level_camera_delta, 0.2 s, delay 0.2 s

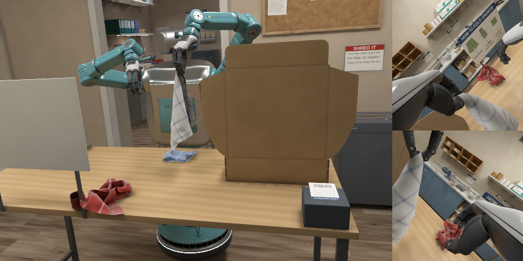R -250 189 1339, 11 97 -22, -6 -22 -97, 40, tips 15 19 124, 21 74 125, 4 74 125. L -63 114 1290, -4 100 -8, 39 9 92, 0, tips 14 -43 122, 21 -54 124, 4 -54 124. Base. Camera 536, -2 27 96, 100 7 0

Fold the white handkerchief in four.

R494521507497503470499t500500500i500500500m500500500 L500500500t502496499i499504499m500500500
